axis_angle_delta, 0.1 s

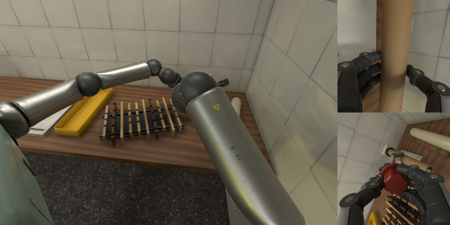R 670 -40 306, 81 41 -42, -6 -66 -75, 31, tips 0 -22 144, 23 14 145, 0 27 148, -23 16 145. L 876 77 122, 65 -49 -58, 37 -47 80, 37, tips 0 27 144, 23 -27 147, 0 -27 146, -23 -26 146. Base. Camera 206 -361 630, 55 57 -61, 72 -69 0

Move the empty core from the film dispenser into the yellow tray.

right position: 0.0 0.0 0.0; gripper: 1.6; thumb: 0.0 2.5 -1.1; index: 0.0 -0.7 -0.3; middle: 0.0 -2.6 -0.9; ring: 0.0 -1.0 -0.4
left position: -0.6 -0.4 0.1; gripper: 2.2; thumb: 0.0 -3.1 -1.3; index: 0.0 2.0 -0.6; middle: 0.0 2.0 -0.6; ring: 0.0 1.8 -0.5
base: 0.0 0.0 0.0
